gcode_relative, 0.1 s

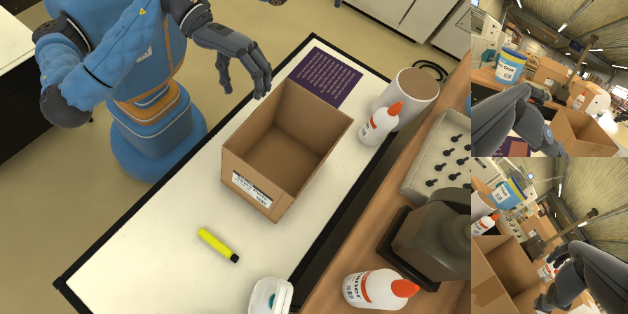R 632 -121 337, 53 -20 -82, 84 28 47, 67, tips 16 5 124, 27 89 125, 6 89 125, -16 89 121. L 574 229 342, 26 -88 -41, -97 -24 -10, 96, tips 17 13 122, 29 -106 124, 6 -107 125, -18 -107 121. Camera 840 -448 817, -23 36 -90, 77 64 6

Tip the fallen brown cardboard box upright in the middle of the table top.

T1 G91 G1 X-3.3 Y-12.7 Z4.5 A2.2 B-1.9 C1.0 S67.3
